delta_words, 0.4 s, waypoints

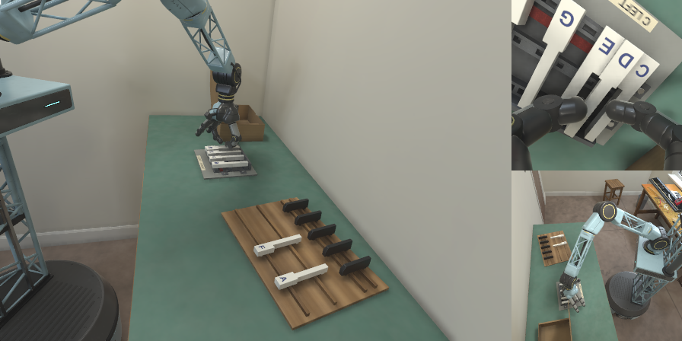R -79 495 1125, 1 100 0, -75 0 66, 18, tips 0 -22 158, 30 124 157, 0 19 160, -30 125 157. Base. Camera 555, 5 47 88, 100 -10 0

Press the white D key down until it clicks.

R down 1 near 1 ccw 41t500500500i500500500m500500500r500500500 B500500500
